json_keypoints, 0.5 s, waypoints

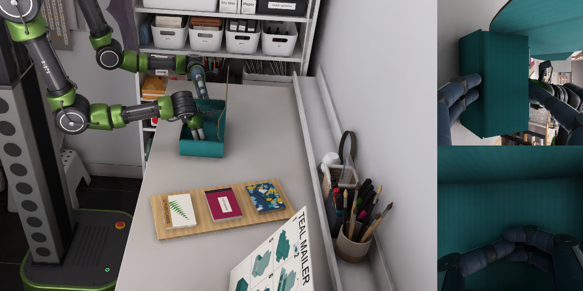R 556 -34 2, 31 11 -94, 6 -99 -9, 0, tips 0 -3 126, 12 1 129, -12 1 125. L 550 94 103, 29 -86 -43, -11 -47 88, 71, tips 0 40 142, 12 -46 146, -12 -50 146. Base. Camera 608 -1318 923, 0 81 -59, 100 3 5
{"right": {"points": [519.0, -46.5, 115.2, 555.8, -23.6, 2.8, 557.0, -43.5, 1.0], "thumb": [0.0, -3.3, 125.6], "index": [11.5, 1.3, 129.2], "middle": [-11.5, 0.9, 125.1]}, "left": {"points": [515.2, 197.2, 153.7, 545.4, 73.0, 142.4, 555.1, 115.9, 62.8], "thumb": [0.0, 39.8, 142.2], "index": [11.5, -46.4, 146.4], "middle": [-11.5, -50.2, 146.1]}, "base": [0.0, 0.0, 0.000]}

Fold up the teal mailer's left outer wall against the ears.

{"right": {"points": [517.8, -45.9, 101.7, 554.5, -21.1, -10.3, 555.7, -41.0, -12.5], "thumb": [0.0, -7.3, 127.6], "index": [11.5, 3.9, 130.1], "middle": [-11.5, 4.8, 130.1]}, "left": {"points": [520.6, 200.8, 136.8, 550.1, 78.2, 127.4, 559.6, 111.7, 56.1], "thumb": [0.0, 35.9, 140.1], "index": [11.5, -40.9, 146.4], "middle": [-11.5, -41.1, 146.3]}, "base": [0.0, 0.1, 0.000]}
